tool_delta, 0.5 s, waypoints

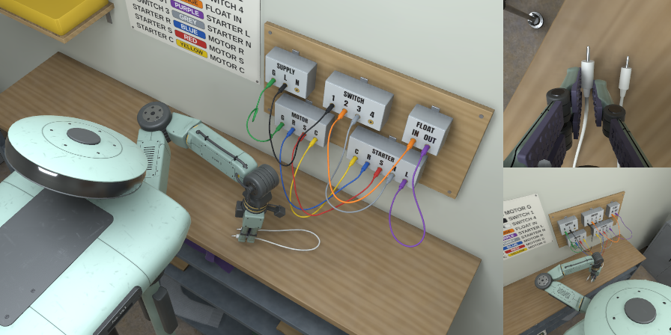R -33 1360 880, -17 99 0, 2 0 100, 11. Base. Camera 1410, -1 77 64, 100 1 0

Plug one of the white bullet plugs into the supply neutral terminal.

R535465439501508429490 B500500500
